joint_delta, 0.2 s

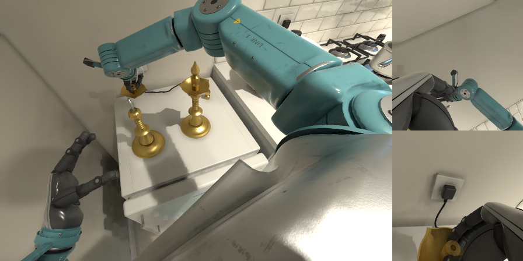R joints 101 22 -117 73 60 -71 130, 657 -218 156, 28 14 -95, 48 -88 1, 16, tips 14 28 124, 24 60 126, 6 59 125. L joints -5 20 -29 130 85 -14 35, 347 -6 278, 0 -94 35, -100 0 0, 96, tips 15 12 123, 21 -106 124, 4 -106 125. Torso joints 364. Base. Head -43 53. Camera 104 -50 561, 44 -40 -80, -68 -74 0

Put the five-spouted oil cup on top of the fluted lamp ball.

R570535511608529453501485t502517495i498489496m500493497 L500502499499509502491500 T501 B500500500 E500500
